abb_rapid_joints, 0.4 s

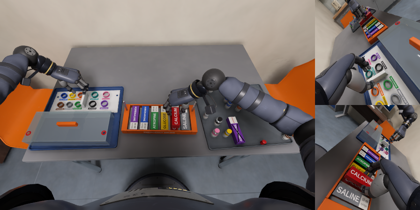R joints 43 42 -61 107 79 -63 -39, 435 -82 816, 0 1 -100, 2 100 1, 29, tips 14 24 124, 23 68 125, 6 68 125, -10 43 56, -22 42 51. L joints 53 51 -53 60 105 -83 -90, 549 370 822, 0 0 -100, -3 100 0, 34, tips 15 -23 124, 24 -71 125, 7 -71 125, -10 -40 66, -21 -39 59. Torso joints 678. Base. Head -1 58. Camera 120 0 1375, 53 -1 -85, -1 -100 0
T_ROB_R: MoveAbsJ [43.4,41.8,-60.6,106.5,79.5,-63.5,-38.6], vmax, fine, tool0;
T_ROB_R: g_MoveTo 29.4;
T_ROB_R: Set_thumb [14.5,23.8,124.2];
T_ROB_R: Set_index [23.2,68.4,124.9];
T_ROB_R: Set_middle [6.0,68.1,125.2];
T_ROB_R: Set_ring [-10.0,42.6,56.1];
T_ROB_R: Set_little [-21.7,41.5,50.8];
T_ROB_L: MoveAbsJ [52.8,51.0,-52.8,60.1,104.6,-83.0,-90.0], vmax, fine, tool0;
T_ROB_L: g_MoveTo 33.5;
T_ROB_L: Set_thumb [15.2,-22.6,124.4];
T_ROB_L: Set_index [23.7,-71.1,125.3];
T_ROB_L: Set_middle [6.8,-71.3,125.3];
T_ROB_L: Set_ring [-10.0,-40.4,66.3];
T_ROB_L: Set_little [-21.0,-39.0,59.4];
Set_torso [678.4];
Set_base [0.0,0.0,0.0];
Set_head [-0.5,57.8];

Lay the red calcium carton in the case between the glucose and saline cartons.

T_ROB_R: MoveAbsJ [43.2,41.6,-60.7,106.1,79.4,-63.3,-38.9], vmax, fine, tool0;
T_ROB_R: g_MoveTo 14.4;
T_ROB_R: Set_thumb [14.3,33.9,122.2];
T_ROB_R: Set_index [22.7,64.9,124.6];
T_ROB_R: Set_middle [6.5,61.6,123.3];
T_ROB_R: Set_ring [-10.5,42.1,56.5];
T_ROB_R: Set_little [-21.1,40.7,51.3];
T_ROB_L: Set_thumb [15.1,-22.4,124.4];
T_ROB_L: Set_index [23.9,-70.8,125.5];
T_ROB_L: Set_middle [6.8,-71.5,125.4];
T_ROB_L: Set_ring [-9.3,-40.5,66.0];
T_ROB_L: Set_little [-21.4,-39.0,59.0];
Set_head [-0.6,57.7];
